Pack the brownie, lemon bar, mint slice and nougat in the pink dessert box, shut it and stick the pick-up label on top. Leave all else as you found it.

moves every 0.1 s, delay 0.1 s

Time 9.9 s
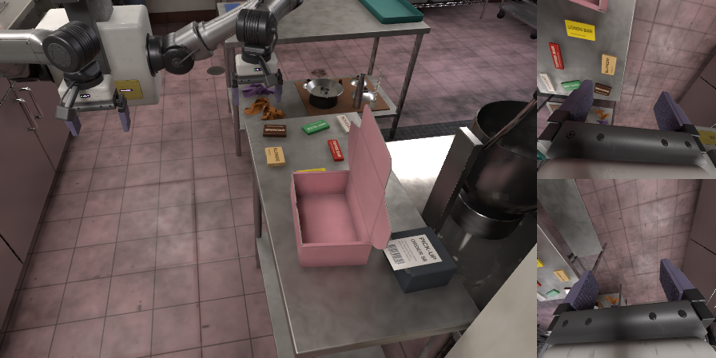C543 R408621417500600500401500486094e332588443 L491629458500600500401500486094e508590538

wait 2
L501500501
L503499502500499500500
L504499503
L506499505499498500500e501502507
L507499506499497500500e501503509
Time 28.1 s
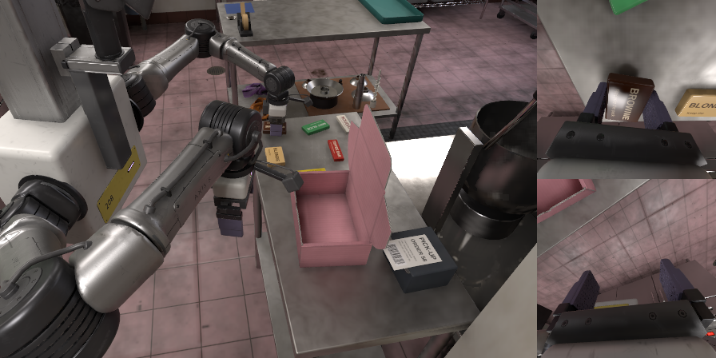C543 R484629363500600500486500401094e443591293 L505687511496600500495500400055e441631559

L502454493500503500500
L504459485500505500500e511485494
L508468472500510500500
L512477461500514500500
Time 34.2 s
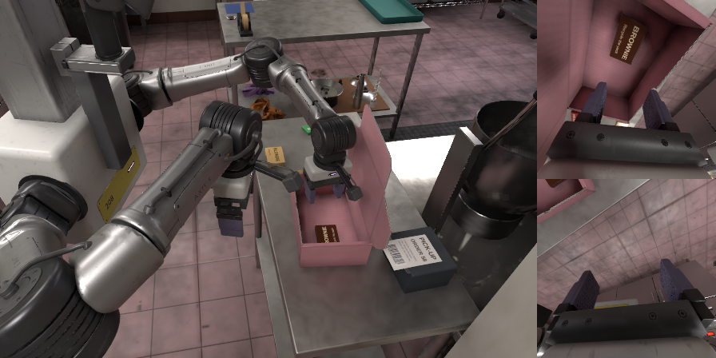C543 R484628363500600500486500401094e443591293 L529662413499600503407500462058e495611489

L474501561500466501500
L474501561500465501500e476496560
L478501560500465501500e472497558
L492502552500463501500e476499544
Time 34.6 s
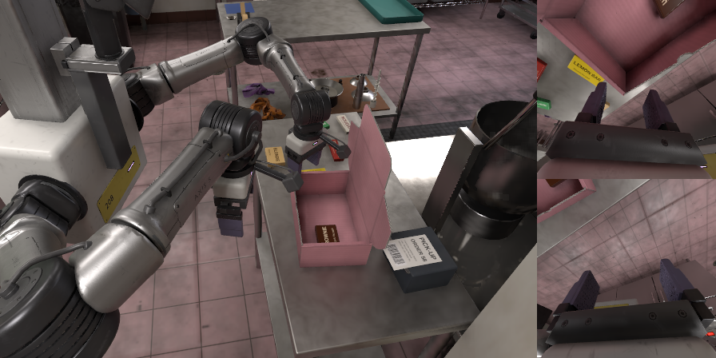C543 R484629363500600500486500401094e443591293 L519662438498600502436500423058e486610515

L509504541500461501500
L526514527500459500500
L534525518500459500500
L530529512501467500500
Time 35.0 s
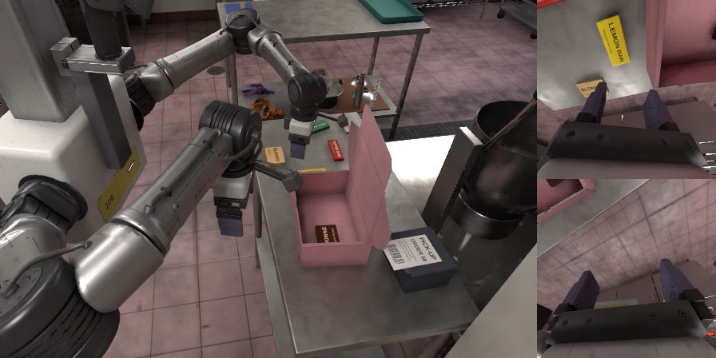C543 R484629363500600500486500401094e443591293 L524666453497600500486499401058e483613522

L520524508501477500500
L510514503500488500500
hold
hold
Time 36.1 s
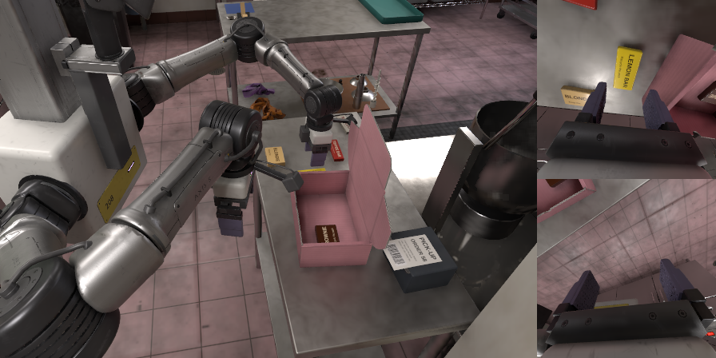C543 R484629363500600500486500401094e443591293 L531675455497600499515500401058e484616520

L499530500
L499536500500500500497
L499534501
L500526501
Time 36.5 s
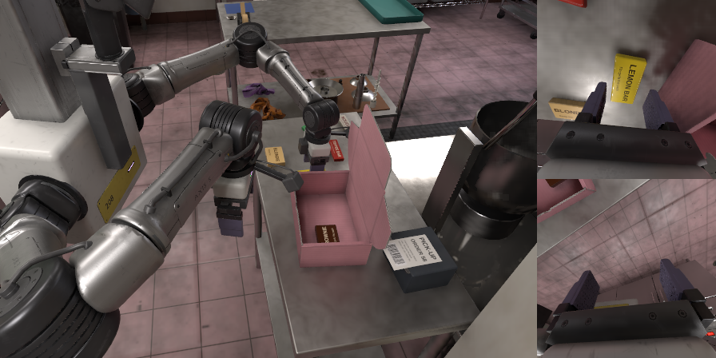C543 R484629363500600500486500401094e443591293 L531688455496600500515500401058e486622520

L501517500
L500511500500500500497
hold
L500502500
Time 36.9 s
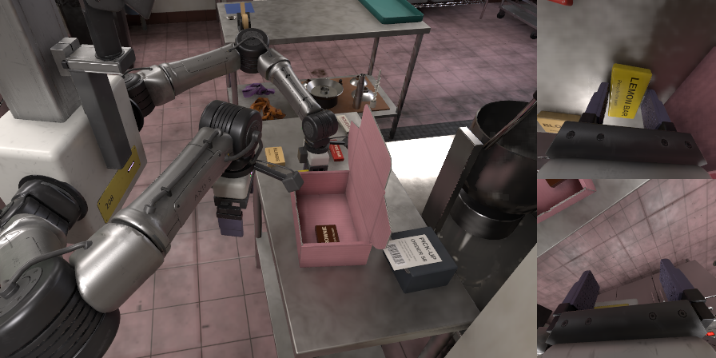C543 R484629363500600500486500401094e443591293 L531693456496600499515500401052e486624519

hold
L500500500500500500497
hold
L500500500500500500497
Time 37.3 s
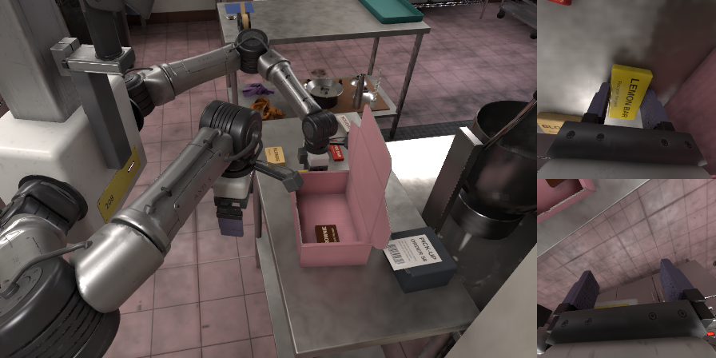C543 R484629363500600500486500401094e443591293 L531694456496600499515500401049e486624519

hold
L500500500500500500497
hold
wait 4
L500492500
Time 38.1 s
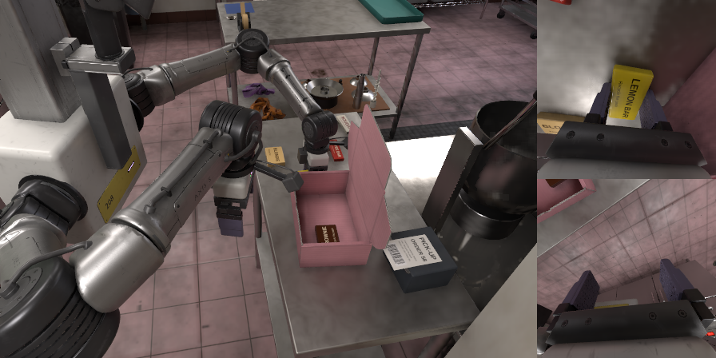C543 R484629363500600500486500401094e443591293 L531694456496600499515500401045e486624519

L500482500
L501467500e496483502
L501457500500499500500e494478503
L501453496500496500500e496477499
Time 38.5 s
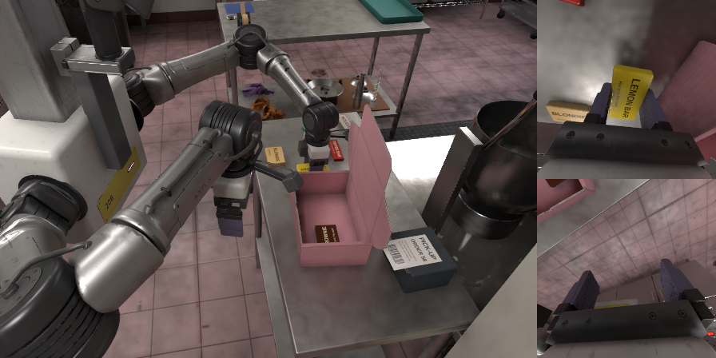C543 R484629363500600500486500401094e443591293 L531682456497600499515500401045e485619520

L501458492500491500500e498480495
L501467485500483500500e502483489
L502474480500476500500e504484485
L503482473500469500500
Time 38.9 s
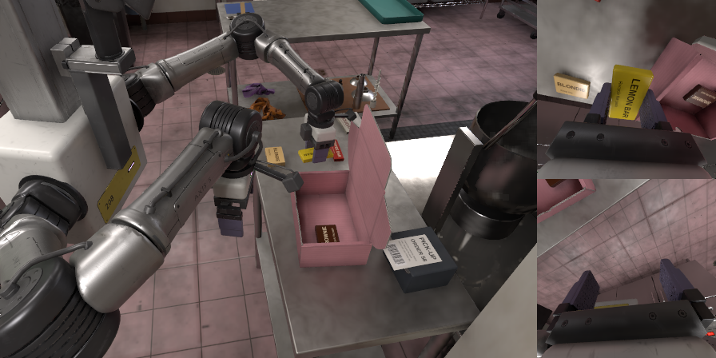C543 R484629363500600500486500401094e443591293 L532667450497600499537500407045e485611517

L504488469500463500500
L503493466500460500500
L503496465500459500500e509490472
L504500465500459500500e509490470
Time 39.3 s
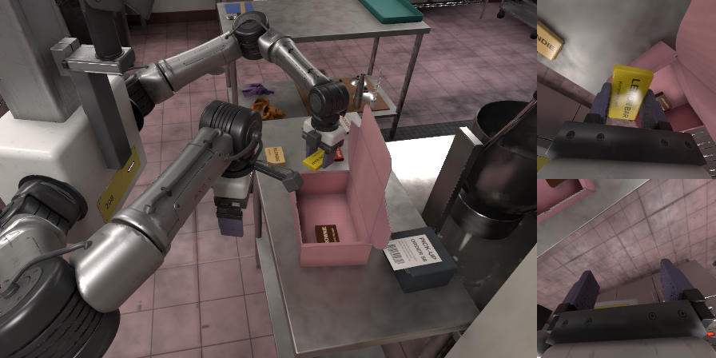C543 R484629363500600500486500401094e443591293 L533664437498600497580500440045e489607506

L504502466500459500500e508492470
L504504468500462500500e507495472
L503504471500466500500e506496474
L502503479499475500500e505498480
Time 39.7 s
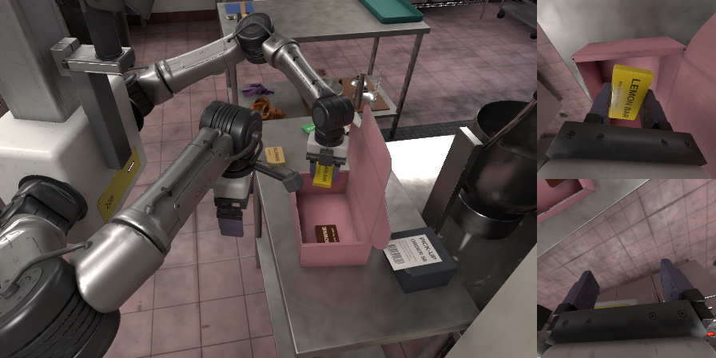C543 R484629363500600500486500401094e443591293 L534665423499600497599500489045e492604493

L501503487500484500500e502498488
L501501495500492500500
hold
hold
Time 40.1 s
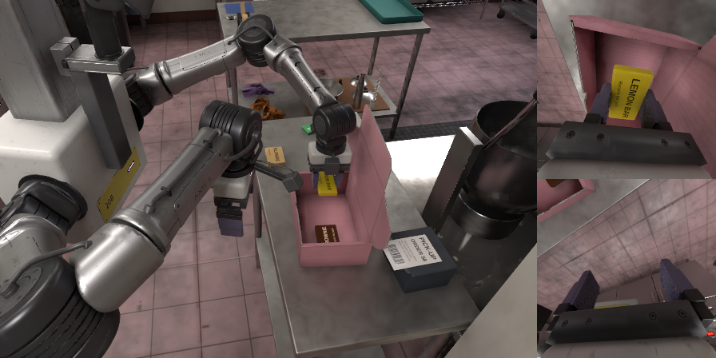C543 R484629363500600500486500401094e443591293 L534666420500600497600500504045e493604490

L500500500
L500501500
L500508500
L500518500
L500532500
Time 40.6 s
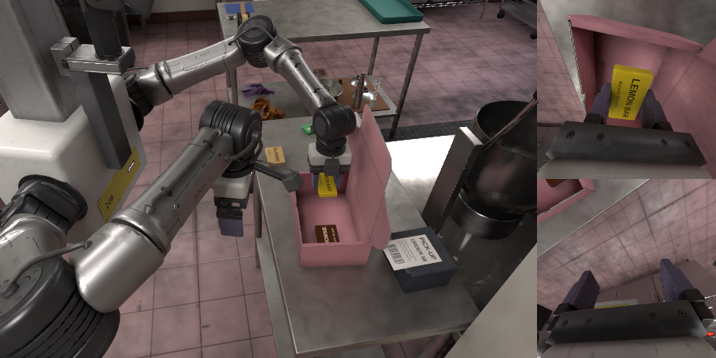C543 R484629363500600500486500401094e443591293 L534669420500600497600500504045e493606490

L500541500
L500542500e506520497
L500537500e504515497
L500529500
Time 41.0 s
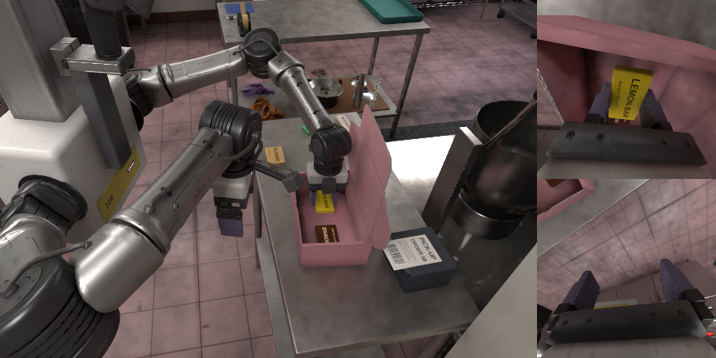C543 R484629363500600500486500401094e443591293 L534685420500600497600500504045e496613489

L500523500
L500514500
L500509500500500499512
L500504500
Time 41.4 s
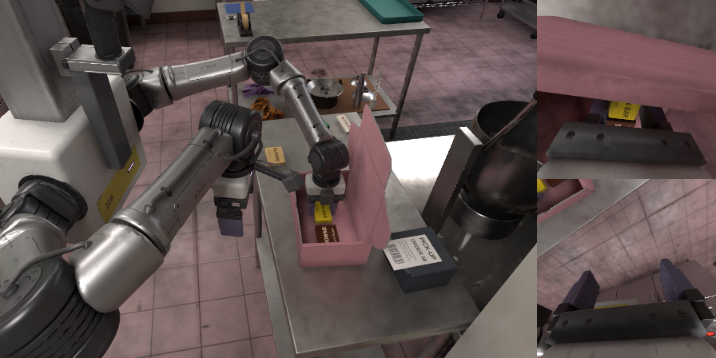C543 R484629363500600500486500401094e443591293 L534692420500600497600500504045e497617488

hold
hold
hold
hold
L500491500
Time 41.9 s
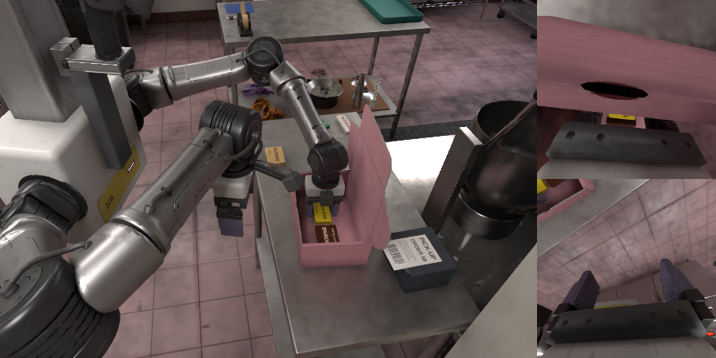C543 R484629363500600500486500401094e443591293 L534693420501600497600500504057e497617488

L500480500
L501464500
L501454501e493476504
L500448502e492473504
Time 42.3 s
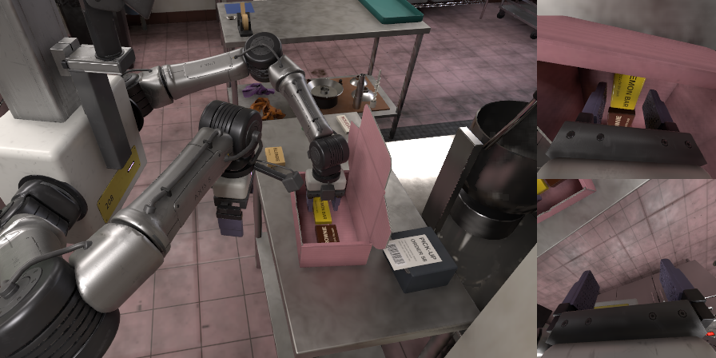C543 R484629363500600500486500401094e443591293 L535682420501600496600499504057e495611490

L499452507500502501500e490476510
L498463519499506501500e490484520
L497475533498510501500e488492533
L495487548497514501500e485500545
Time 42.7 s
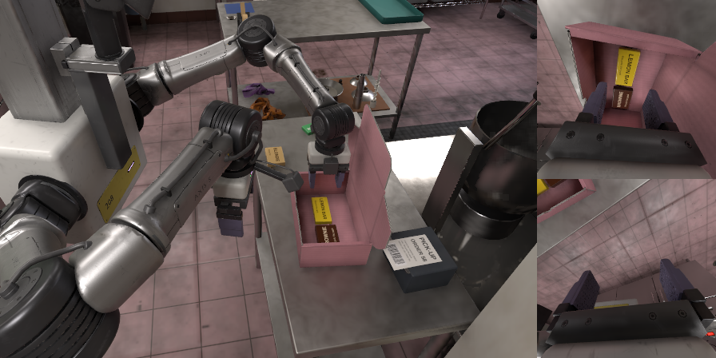C543 R484628363500600500486500401094e443591293 L534665425500600495600500499057e491604498

L495495556496517501500e482506551
L494500561496518501500
L494500561497518501500
L494501561497519501500
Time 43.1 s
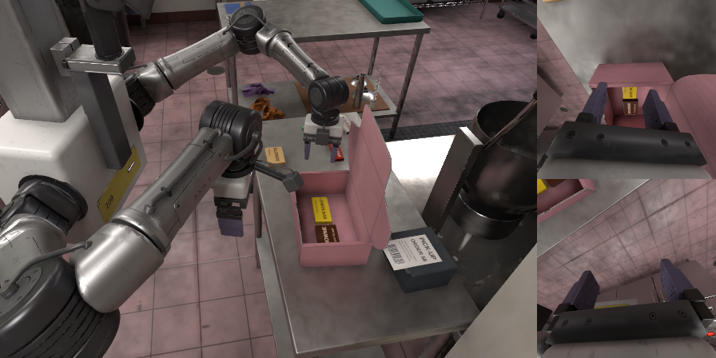C543 R484629363500600500486500401094e443591293 L532662448497599490597500475057e482607519

L495501561497519501500e474512542
L498501561496519501500e474512537
L501500561496520502500e477511530
L505501561497521503500
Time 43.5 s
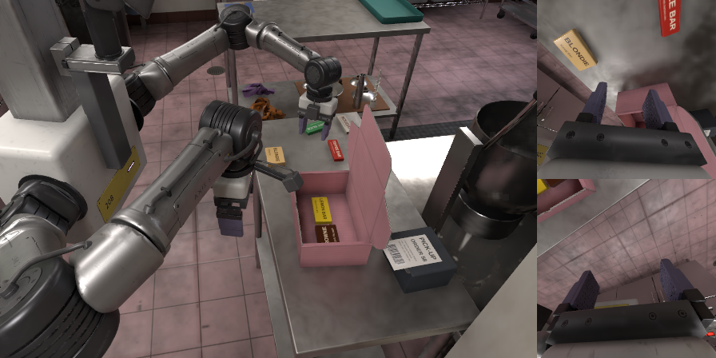C543 R484629363500600500486500401094e443591293 L531663473493599486587500450057e472613535

L509503560497521503500
L510509558497522503500
L510515556497522503500
L509520552498521503500e499510503
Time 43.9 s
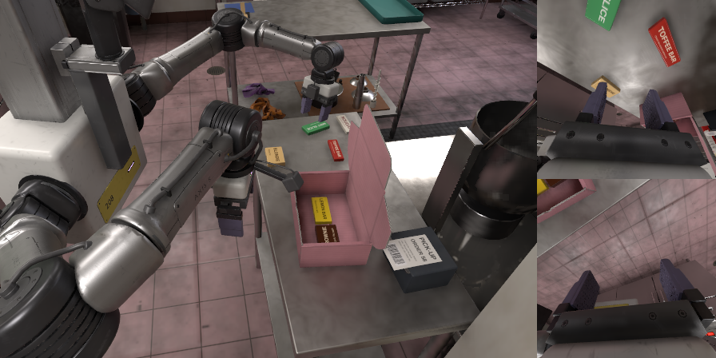C543 R484629363500600500486500401094e443591293 L535665498484598485568500426057e468619541

L509521546498518502500
L507516533499513501500
L504511520500508501500
L502505509
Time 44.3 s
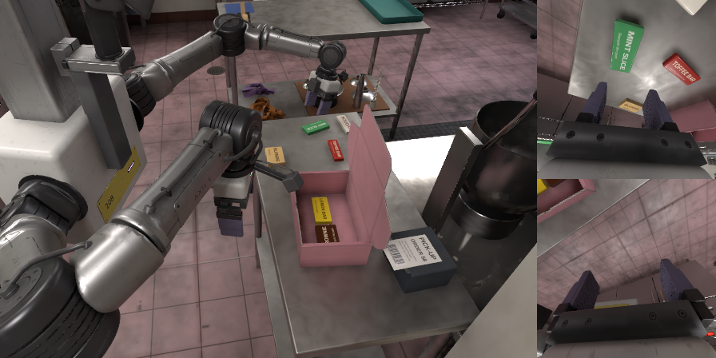C543 R484629363500600500486500401094e443591293 L538672515478597487550499413057e469622541

L501502503500502500500
hold
hold
L500508500
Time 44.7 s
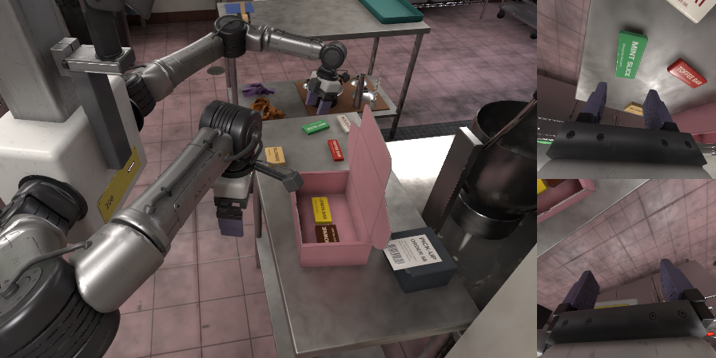C543 R484629363500600500486500401094e443591293 L538673516477597487547499412057e469622541

L500518500
L499530500
L499535500500501500497
L499534500
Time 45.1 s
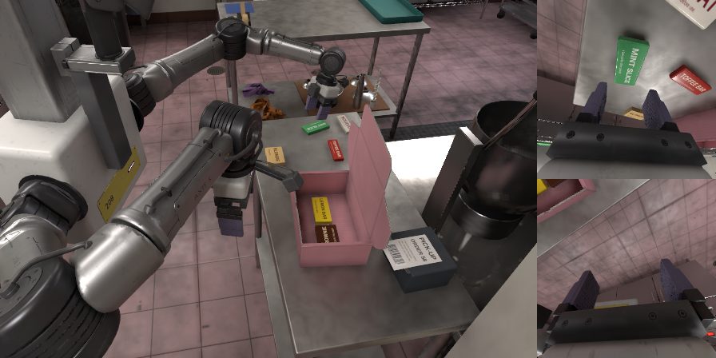C543 R484629363500600500486500401094e443591293 L538682516477597487547500412057e470626541

L500527500e503508498
L501518500500500500497e504503497
L501511500
L500505500
